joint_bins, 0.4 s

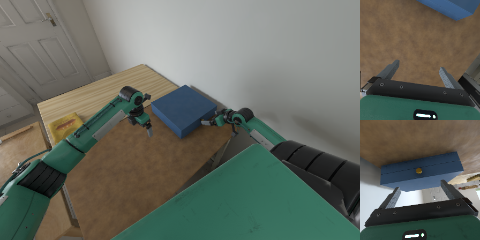R joints -26 44 19 118 -129 47 -5, 492 -477 922, 76 14 -64, -17 98 0, 110. L joints 63 0 -71 74 58 -99 -2, 593 -105 956, 1 0 -100, -93 -36 0, 110. Torso joints 731. Base. Head -31 49. Camera 121 -44 1519, 56 -34 -75, -52 -85 0

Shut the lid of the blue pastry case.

126 129 132 131 130 131 129 255 128 130 129 133 129 126 130 255 128 128 128 128 128 128
